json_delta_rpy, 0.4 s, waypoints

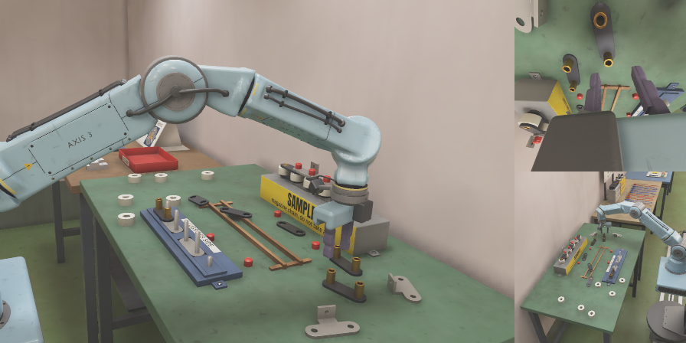R 697 -193 89, 0 1 -100, -97 -25 -1, 41. Base. Camera 133 -800 454, 50 82 -28, 86 -50 5

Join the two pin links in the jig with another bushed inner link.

{"arm": {"position": {"x": 8.6, "y": -18.7, "z": -31.9}, "rotation": {"roll": -0.1, "pitch": -0.3, "yaw": 0.0}}, "base": {"forward": 0.0, "left": 0.1, "turn_left": 0.0}}
